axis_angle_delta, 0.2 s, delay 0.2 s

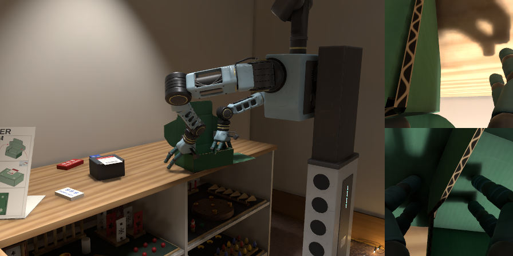R 468 -88 781, 0 11 -99, -5 99 10, 57, tips 19 -39 130, 19 34 131, -19 33 131, -19 -46 130. L 532 139 794, 54 -11 -83, 20 98 1, 108, tips 18 66 131, 19 -58 133, -19 -66 131, -19 63 132. Base. Camera -526 1220 1230, 66 -73 -18, -74 -67 0

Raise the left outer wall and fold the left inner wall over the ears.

right position: 0.0 -0.3 -0.7; rotation: 0.82 0.55 -0.18 0.7; gripper: 5.1; thumb: 0.0 0.3 0.1; index: 0.0 -0.2 0.0; middle: 0.0 -0.2 -0.1; ring: 0.0 0.5 0.1
left position: -0.3 -0.8 0.2; rotation: 0.35 0.94 0.01 15.7; gripper: 11.2; thumb: 0.0 0.0 0.0; index: 0.0 -0.7 -0.1; middle: 0.0 0.0 0.0; ring: 0.0 0.3 -0.1
base: 0.0 0.0 0.0
